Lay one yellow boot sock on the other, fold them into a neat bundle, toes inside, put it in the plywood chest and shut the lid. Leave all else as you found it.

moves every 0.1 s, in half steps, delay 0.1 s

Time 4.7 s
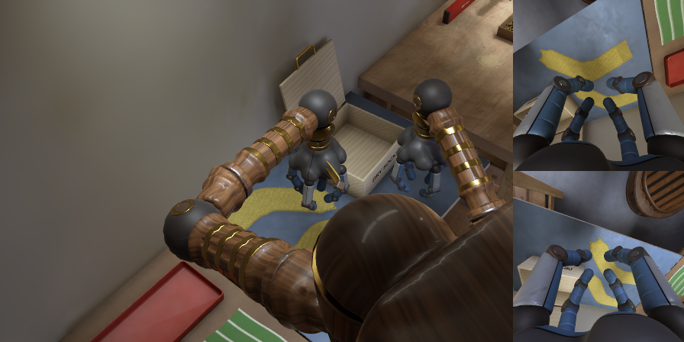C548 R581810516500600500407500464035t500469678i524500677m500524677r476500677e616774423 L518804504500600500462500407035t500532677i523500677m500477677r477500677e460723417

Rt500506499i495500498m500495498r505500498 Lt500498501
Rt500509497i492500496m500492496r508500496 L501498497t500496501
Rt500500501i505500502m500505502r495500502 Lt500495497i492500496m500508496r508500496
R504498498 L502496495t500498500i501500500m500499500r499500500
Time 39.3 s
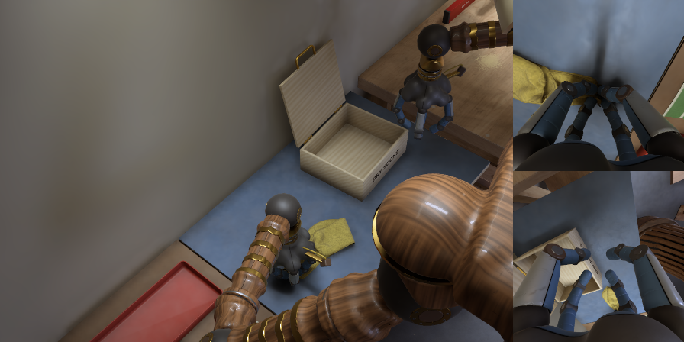C548 R592817573500600500470500405048t500466679i534500679m500534679r466500679e691723549 L500859486503600504517503402007t500511680i516500678m500484678r486499680e468773385

L523438529486516512500
L531444540484518513500
L536456549484518513500e506462615
L539468554485516514500e518462621
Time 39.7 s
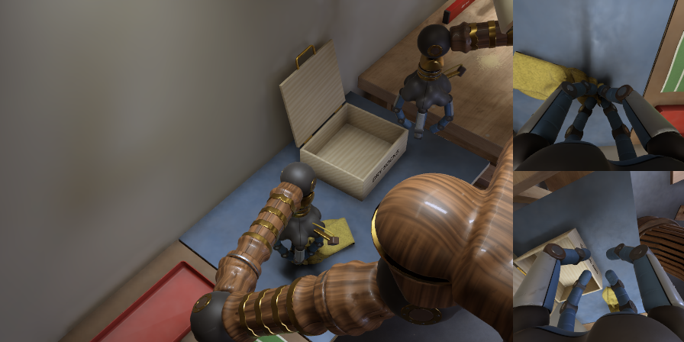C548 R593817573500600500470500405048t500466679i534500679m500534679r466500679e692723549 L506848495493599492504493400007t500511680i516499678m499484678r486499680e467766406

L542478557486516516500e532468618
L547486553488518515500e545472612
L553494543488518515500e552476599
L556500532488516515500e557482592
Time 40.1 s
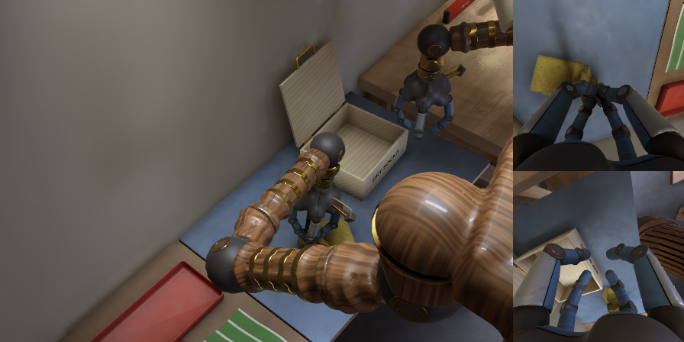C548 R592817573500600500470500405048t500466679i534500679m500534679r466500679e691723549 L516844507480597483493481402007t500511680i516499678m499484678r486499680e477759430

L554506527488516517500e562486583
L551512526490518516500e567488576
L549520522490518516500e573490569
L540526518491516518500
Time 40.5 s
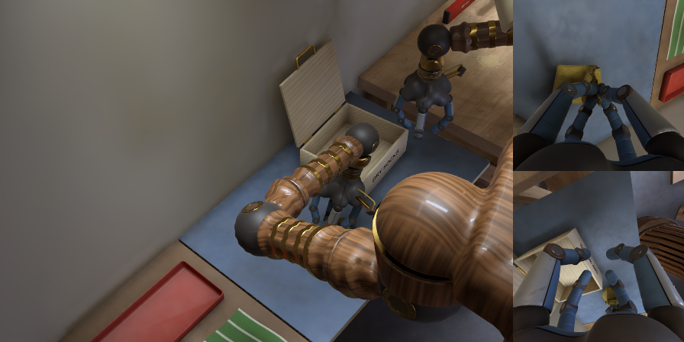C548 R593817573500600500470500405048t500466679i534500679m500534679r466500679e691723549 L527847513466591478483471406007t500511680i516499678m499484678r486499680e491757447

L529530512492516515500
L519526506495512512500t500489493i486501492m501514492r517501490
L509512500498506505500t500498496i494501496m501506496r507501494
L505502497504502498500t500510498i505501499m501495499r494501498
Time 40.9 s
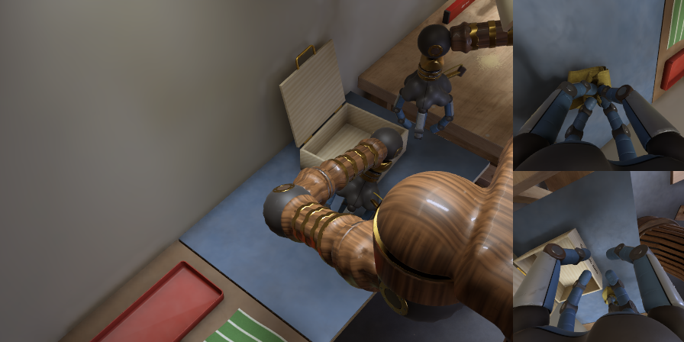C548 R593817573500600500470500405048t500466679i534500679m500534679r466500679e691723550 L531852515456586476479464409008t500512680i516500678m499484678r486500680e502757453

L504500498509500487500t500513499i511500501m501489501r487500499
L504500498512500476500t500515500i512499501m501487502r486500500
L504500500515500472500t500509501m500491502r490500501
L511502504516500470500i503500501m500497501r496500501
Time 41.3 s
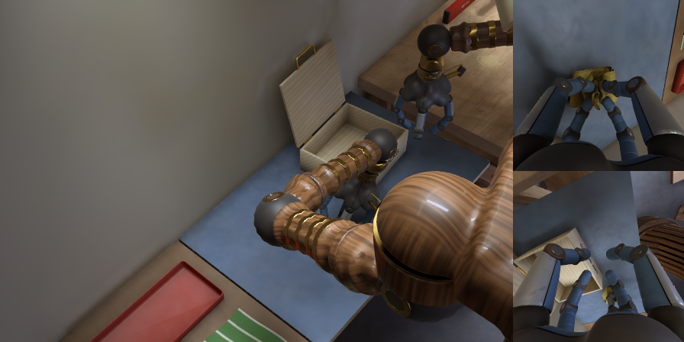C548 R592817573500600500470500405048t500466679i534500679m500534679r466500679e691723550 L532853516466593483475473407032t500525678i526500678m500474678r475500678e496758449

L526502512516500470500e472512467
L541502520514500470500t500499500i499500500e487512478
L549506522513500473500t500499500e501518484
L550512524513500478500t500503500i504500500m500496500r496500500e510520488
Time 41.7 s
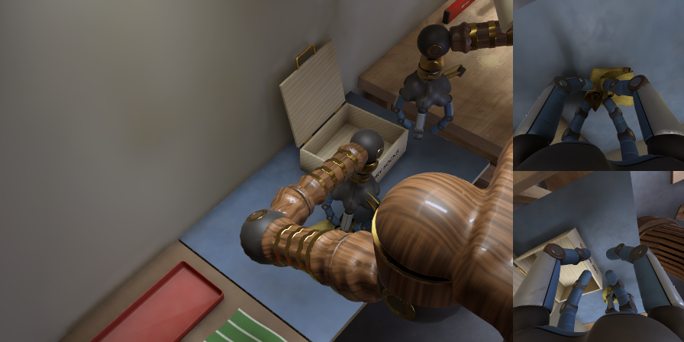C548 R592817573500600500470500405048t500466679i534500679m500534679r466500679e691723549 L540854520488599493470490405035t500527679i527500679m500473679r473500679e490761441

L547512523511500481500i504500500e516516496
L542506517507500487500t500504500i504500500e518510504
L528496511t500504500i504500500m500496500r496500500e514500511
L516490505
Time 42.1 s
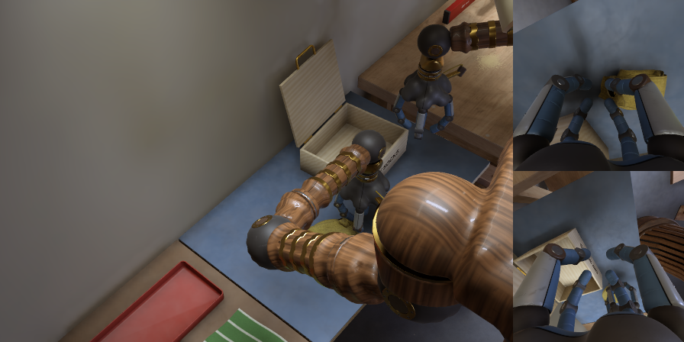C548 R593817573500600500470500405048t500466679i534500679m500534679r466500679e691723549 L551856525499600499470499405043t500531679i531500679m500469679r469500679e493765441

L507492501502500499500i503500500m500497500
Lt500501500
hold
hold
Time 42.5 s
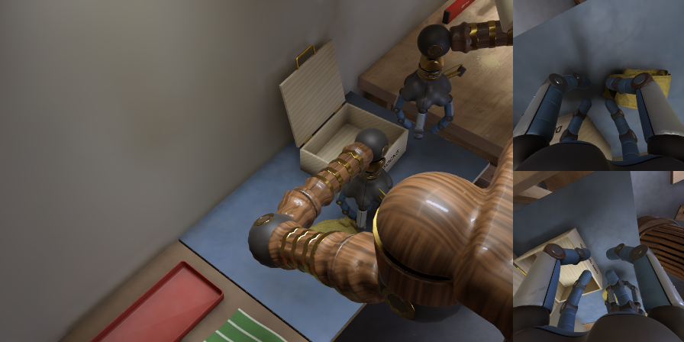C548 R592817573500600500470500405048t500466679i534500679m500534679r466500679e691723550 L551855526500600500470500405048t500533679i534500679m500466679r467500679e493765441

hold
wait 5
Rt500499500i501500500m500501500r499500500 L501464497
R498498496t500494500i507500500m500507500r494500500 L501430497
R489500487500504500500t500488500i512500500m500512500r488500500 L487412487500498500500e470472502
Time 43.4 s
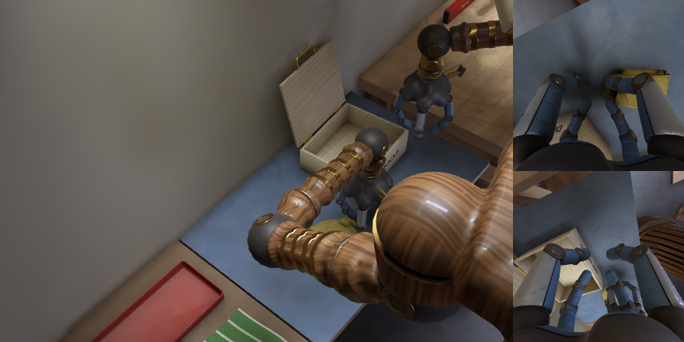C548 R592817573500600500470500405049t500466679i534500679m500534679r466500679e691723550 L552850526500600500470500405048t500534679i534500679m500466679r467500679e491763441

R478504475500508500500t500484500i516500500m500517500r484500500 L470414471500494500500e457476486
R464508460502514499500t500482500i518500500m500518500r481500500 L444436452500492500500e446488460
R452510448502518499500t500482500i519500500m500519500r481500500 L425464435497490499500e441502436
R444512443500518500500t500482500i519500500m500519500r481500500e454532516 L414478427497486499500e442506424
